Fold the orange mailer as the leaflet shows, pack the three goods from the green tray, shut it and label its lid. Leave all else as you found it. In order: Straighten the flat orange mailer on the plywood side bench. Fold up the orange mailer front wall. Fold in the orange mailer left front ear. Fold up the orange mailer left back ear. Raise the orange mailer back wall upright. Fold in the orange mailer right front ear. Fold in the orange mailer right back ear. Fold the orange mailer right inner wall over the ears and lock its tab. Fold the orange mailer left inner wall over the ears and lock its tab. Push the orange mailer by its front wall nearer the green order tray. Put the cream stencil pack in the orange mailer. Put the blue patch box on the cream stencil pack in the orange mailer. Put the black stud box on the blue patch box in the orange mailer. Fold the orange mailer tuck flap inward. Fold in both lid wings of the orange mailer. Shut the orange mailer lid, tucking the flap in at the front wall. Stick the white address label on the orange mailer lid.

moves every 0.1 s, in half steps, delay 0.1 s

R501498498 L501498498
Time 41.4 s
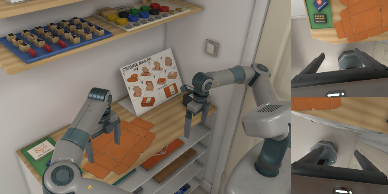C534 R559721506500600500568500573128e634667542 L457708455500600500568500573128e442654373

R498498499
R492500501
R480500504497498500500
R465502509496496499500e472494502
R450504517491494498500e462488501
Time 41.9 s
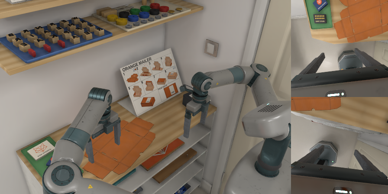C534 R559721506500600500568500573128e634667543 L457708456500600500568500573128e442654373

R435508525491492498500e449484500
R423512533491492498500e439484500
R412516542493490499500e432484499
R406518553494490500500e422482495
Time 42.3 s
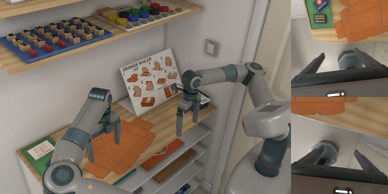C534 R548723510502600494565503576128e626665543 L457708456500600500568500573128e442654373

R402520563496490502500e422478492
R401522570499492502500e419478490
R403524577502492504500e418478487
R409522582505492504500e418476484
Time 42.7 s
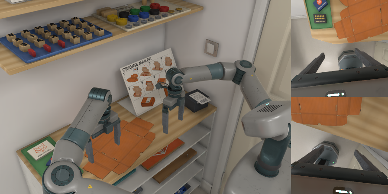C534 R532726519503599490561506579128e614661542 L457708456500600500568500573128e442654373

R416518586507492504500e425478482
R426512584510492504500e429478480
R437508581512494505500e436482481
R447504573513494506500e448484483
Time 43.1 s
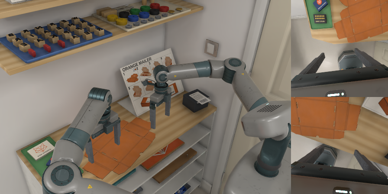C534 R518730533503600492557505582128e602657539 L457708456500600500568500573128e442654373

R459500562512496505500e455486484
R471498549510496504500e462492488
R481496531e474494490
R490496518
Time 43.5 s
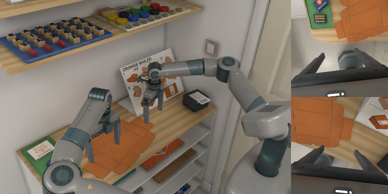C534 R510731544501600498555502584128e594655536 L457708455500600500568500573128e442654373

R496498507504500501500
R500498500
hold
hold
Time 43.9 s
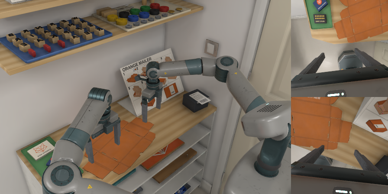C534 R509731546500600500554500584128e593654536 L457708455500600500568500573128e442654373

hold
hold
hold
R503496497
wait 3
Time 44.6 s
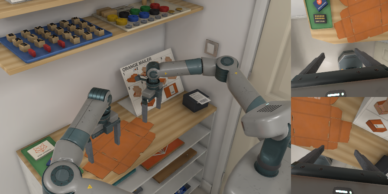C534 R509730546500600500554500584128e593654536 L457708455500600500568500573128e442654373

L495508509502516501487
L488520519503530500474
L483528528503542500500
L479532532503546500488
L481532534503548500500
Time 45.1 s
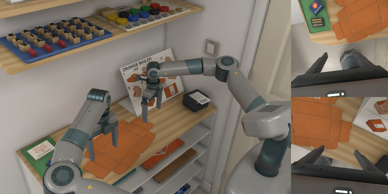C534 R509730546500600500554500584128e593654536 L456711458500600501577499564102e442656374

L481532534504548501487
L482532532504550501500
L482530532503550503487
L482530532503548503500e506518529
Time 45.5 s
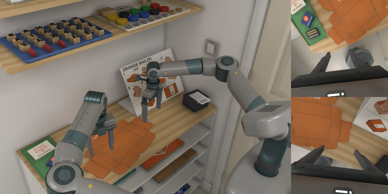C534 R509730546500600500554500584128e593654536 L452716464501600502592498540077e442661378

L482530532503548503487
L479532532504548501500
L479532532504548501487
L479532532504548501500
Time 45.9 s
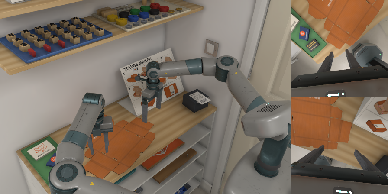C534 R509730546500600500554500584128e593654536 L449721469501600503599499516051e442664383

L481530534504548501487
L482530532504548501500
L482532532504548501488
L481532531504548501500
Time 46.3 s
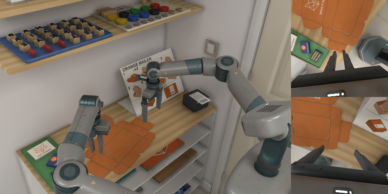C534 R509730546500600500554500584128e593654536 L446727475502600505599499485025e443668387

L479532532503548503487
L481530534503548503500
L482528532503546503500
L489520522503532500500
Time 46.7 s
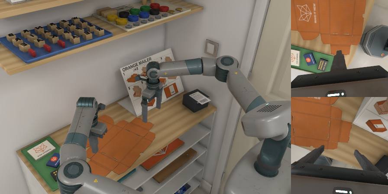C534 R509730546500600500554500584128e593654536 L442733481503600505591499458000e445672392

R503498497
hold
L501498498502502501500
hold
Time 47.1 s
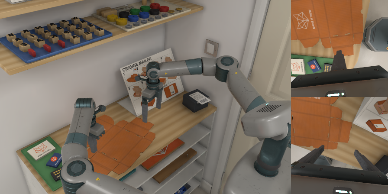C534 R509730546500600500554500584128e593654536 L440735484504600506584500446000e446674395

hold
hold
R503498497 L502498494e502494504 B501500500
R504498493 L505498491 B503500499
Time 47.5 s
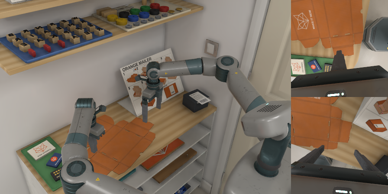C534 R509730546500600500554500584128e593654536 L441735484504600506584500446000e446674394

R506498490 L508498488 B505501499
R509498487 L510498485 B506501498
R510498482500498500500 L512500481 B508501498
R513496479 L514498478500498500500 B509501498
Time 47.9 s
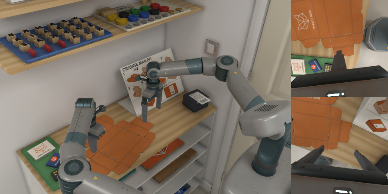C534 R509730546500600500555500584128e593654537 L440735484504600506584500445000e444673394

R514498478 L517498475 B510501498
R515498476 L519498472 B511501497
R518498473500498500500 L522498469498498499500 B513501497
R518498471 L523498467 B514501496
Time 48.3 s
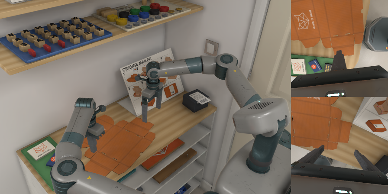C534 R509730546500600500555500584128e593653540 L440735484503600506584501445000e439673394

R519498469 L523500465498498499500 B515501496
R522498469500498500500 L525498463500498500500 B515502496
R522496466 L527498460500498500500 B516502496
R523498465500496500500 L529498458 B516502496
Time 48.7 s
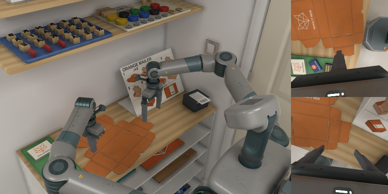C534 R509730547500600501555500584128e593652544 L440735484503600506584500446000e432673395

R523498465e514492502 L529498458500498500500 B516501496
R523500465 L527498460 B517501496
R523498465497498500500 L529496458500498500500 B517502496
R523498465 L527498460500496497500 B517502496
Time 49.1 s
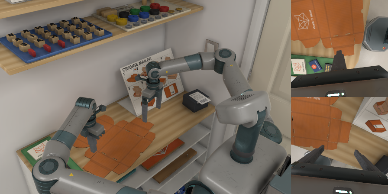C534 R509730546500600501554500584128e593651549 L440735484503600506584501445000e425673396

R523498465498498499500 L527500460 B516502496
R522496466500498500500 L529498461 B516501496
R522498469 L529498461500498500500 B515501496
R521498470500498500500 L526498464e494496479 B514501496
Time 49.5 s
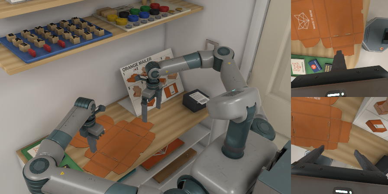C534 R508730546500600500554500584128e593650554 L440735484504600506584500446000e418674397

R519498469 L525498466 B513502496
R518498471500498500500 L521498468498498499500 B512502497
R517498472500498500500 L519498469 B511501498
R515498476 L517498472 B510501498
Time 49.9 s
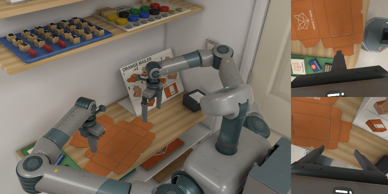C534 R509730546500600500554500584128e592650557 L440735484504600506584500446000e412673398

R514498481 L517498478 B509501497
R513498482 L514498481 B508501498
R510498485500498500500e497494497 L512498484500498500500 B506500499
R508498488 L509498487 B504500499
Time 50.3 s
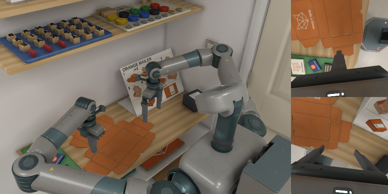C534 R509730546500600500554500584128e592650560 L440735483504600506584500446000e408673400

R505498491 L506498490 B503500499
hold
hold
hold
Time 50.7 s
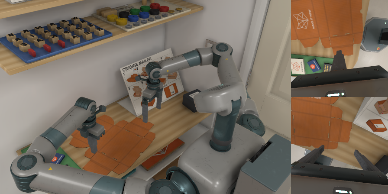C534 R509730546500600500554500584128e592649561 L441735483504600506584500446000e407673400

L503498497
hold
R501498498
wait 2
R503522500500500500468 L485522508499500502500
R504544501500500500460 L467546519496500505500
R504564501500500500460 L455568527493500505500
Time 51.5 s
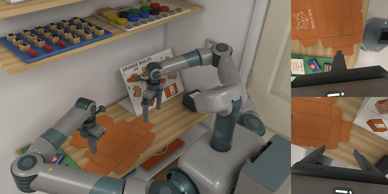C534 R509732545500600500554500584105e592649561 L440737484504600506584500446000e407674400

R503570503500500500460 L451574531493500505500
R504570501500500500460 L449574530493500505500
R507570501500500500460e491536508 L452568527495502506500
R506568500502500501460e493536508 L466550518
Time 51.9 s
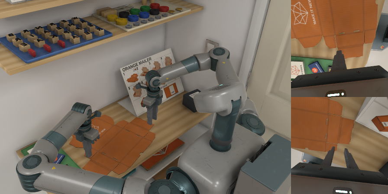C534 R510744546500600500554500584026e591655562 L431749489502600501584499446000e408680405

R506568500e492534506 L481528510
R504560501e490530505 L495520503
R503548500 L500524500
R501536498 L501528498
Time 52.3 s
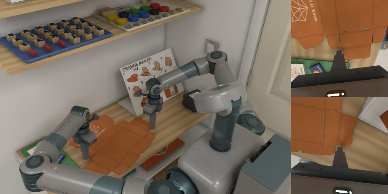C534 R510755546500600500554500584000e590660563 L428755491500600500584500445000e409683407

R501530498 L501528498
L501518498
R501508498
hold
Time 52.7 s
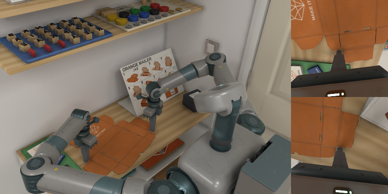C534 R510759546500600501554500584000e589663564 L428759491500600500584500445000e409685408

hold
R498502499 L504500498
R497498497 L504498498
R494496498 L508496499
R494496495499502502500 L513496501
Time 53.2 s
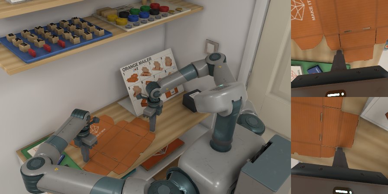C534 R510759546500600500554500584000e589663564 L428759491499600500584501445000e409685408

R512496484499508502500 L516496506500506500500
R536498471500514500500 L519496512500512500500
R553498461500518500500 L522498517500518500500e509494526
R560498457500520500500 L525498520500522500500
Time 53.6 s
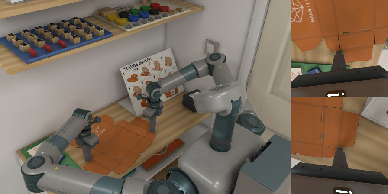C534 R512759545500600500557500582000e590663564 L430759492500600500582500443000e410685409

R560498457500522500500 L527498521500522500500
R559498454500522500500 L528498522500522500500
R557498454500522500500e537496500 L528498522500522500500
R554498454500522500500e534498501 L528498522501522498500
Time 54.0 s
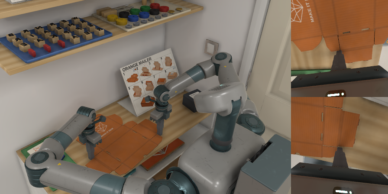C534 R520759539500600500565500576000e597663564 L433759495500600500576500435000e411684413

R538498466e521498500 L521498516
R521496482e513500501 L512496508
R512492492e504498498 L500492503
R504484495498502499521e501492498 L497484497
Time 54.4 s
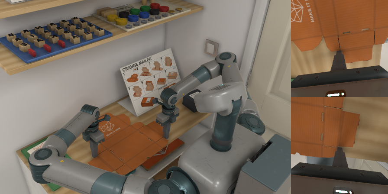C534 R529759532500600501573500568000e602662564 L437758498500600500568500427000e413684417

R474466488e469480496 L519466482
R435450477500500500536e435470496 L550450461503500500500
R400456471e393470491 L580454442504500498500
R383474466500500500523e375482488 L597468429504500498500
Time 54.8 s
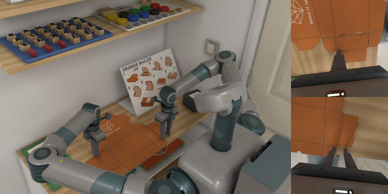C534 R525754531500600500574500568045e599660564 L440754497500600501568500427000e412682416

R373494466e361496482 L607484424504500498500
R367506466500500500521e363506478 L614490422503500497500
R365512466e361514471 L618494423503500497500
R370518469e373520468 L623496427503500497500
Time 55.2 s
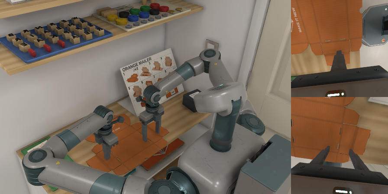C534 R505752526501600500574500568090e577657561 L457750485500600504568503427000e410680412

R408526478e409524476 L624502438503502497500
R450534488 L626512451503502497500
R483534495500500503500 L628526469503500497500
R497530500 L625536482503500497500
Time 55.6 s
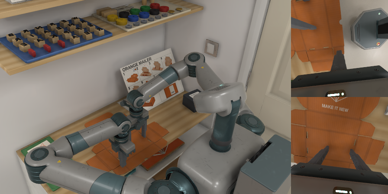C534 R488756521501600500574499568090e560660556 L476750475501600506568504427000e412681416

R500526500 L591530490
R503526500 L551518494
R503528500
hold
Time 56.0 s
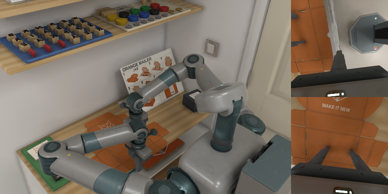C534 R488758521500600500573500568089e559662556 L493755473502600507568504427000e417686427

hold
hold
hold
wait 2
L499498502
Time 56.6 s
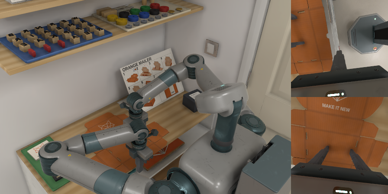C534 R488758521500600500573500568089e559662556 L493756473502600507568504427000e418686427

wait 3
L482516508502500501500
L466532515503502503500
L463534518505502504500
L470524519505502504500
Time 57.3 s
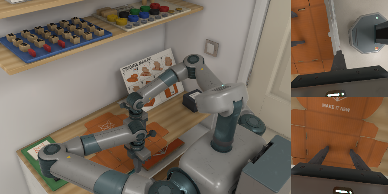C534 R488758521500600500573500568089e559662556 L490758474502600508567505426000e417688426

L480510517505502504500
L484502515505502504500
L489494512505502504500
L489488512507500504500
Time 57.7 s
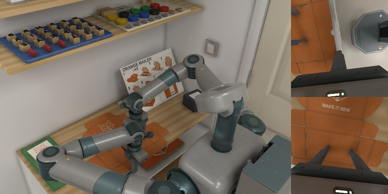C534 R488758521500600500574500568089e559662556 L487761476500599510566508426000e416689424

R503528500 L489478512507500504500
L491470511507498504500
L490462515507498504500
L488458516507500504500
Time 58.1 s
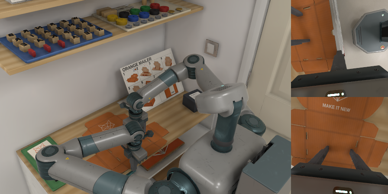C534 R487758521500600500574500567089e559662556 L486758477498599513566510426000e416687423

L484454521509500505500
L480454525509500505500
L478458528
L472464534509500502500
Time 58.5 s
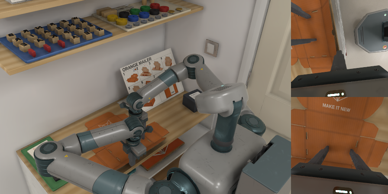C534 R487758521500600500574500567089e559662556 L484751480496599516566514426000e415683423

L462476546506500500500
L450488560505500497500
L446500564504500493500
L447510560502500491500
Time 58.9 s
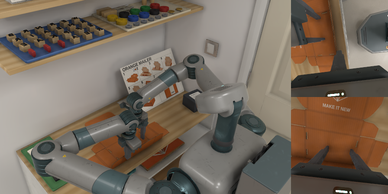C534 R487758521500600501574500567089e559662556 L478747487497598518565516426000e414680421

L455512551502500491500e492514482
L464514541502500491500e495510488
L476508527502500491500e495508488
L489504509502500491500
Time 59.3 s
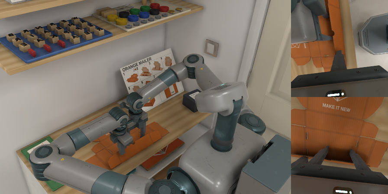C534 R487758521500600500574500567089e559662556 L471749494503598519566512426000e413682419

L510496480503500487500
L528494444506500481500
L531500407507502477500
L517506393507502474500
